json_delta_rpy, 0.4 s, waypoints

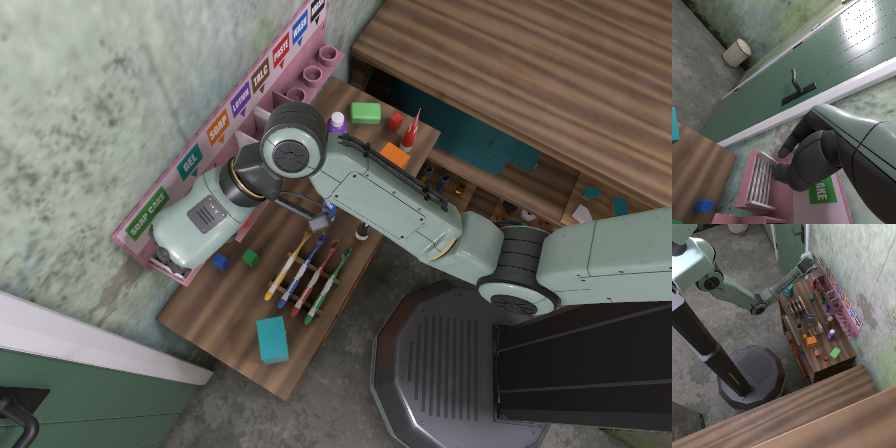R 696 -38 999, 38 -11 -92, 59 79 15, 2, tips 19 40 148, 21 72 150, 8 50 87, -13 48 79. Camera 504 155 1654, -3 -37 -93, -99 -11 7

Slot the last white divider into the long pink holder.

{"arm": {"position": {"x": -55.8, "y": -45.8, "z": 3.4}, "rotation": {"roll": 8.7, "pitch": 4.7, "yaw": -13.3}, "grip": 0.02, "thumb": {"thumb_x": -0.1, "thumb_y": -0.3, "thumb_z": 0.0}, "index": {"index_x": -0.5, "index_y": -0.2, "index_z": -0.1}, "middle": {"middle_x": -1.0, "middle_y": 1.4, "middle_z": 1.6}, "ring": {"ring_x": -0.1, "ring_y": 0.5, "ring_z": 0.0}}}
